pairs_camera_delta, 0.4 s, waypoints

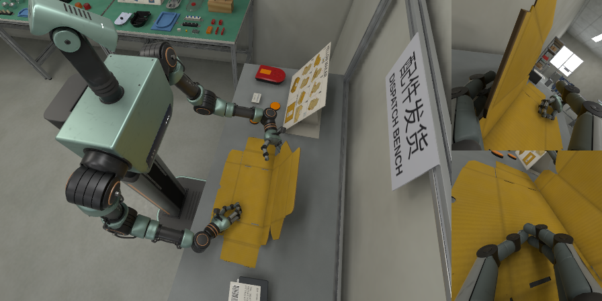R 50 259 1060, 64 -46 61, 73 15 -66, 0, tips 0 -6 145, 12 3 146, -12 8 147. L 224 41 1009, 6 87 -48, -86 -19 -46, 91, tips 0 55 145, 12 -54 147, -12 -52 147. Base. Camera 1076, -9 -47 -88

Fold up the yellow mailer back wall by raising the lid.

R: position x=+0 y=+4 z=+8 rotation rx=-0.3 ry=-1.2 rz=+0.7 thumb thumb_x=+0 thumb_y=+2 thumb_z=-1 index index_x=+0 index_y=-1 index_z=-1 middle middle_x=+0 middle_y=-6 middle_z=-2 | L: position x=-70 y=-4 z=+41 rotation rx=+4.4 ry=+23.8 rz=-1.1 grip=-3 thumb thumb_x=+0 thumb_y=+0 thumb_z=+0 index index_x=+0 index_y=+1 index_z=+0 middle middle_x=+0 middle_y=+5 middle_z=+0 | base forward=+0 left=+0 turn_left=+0.0
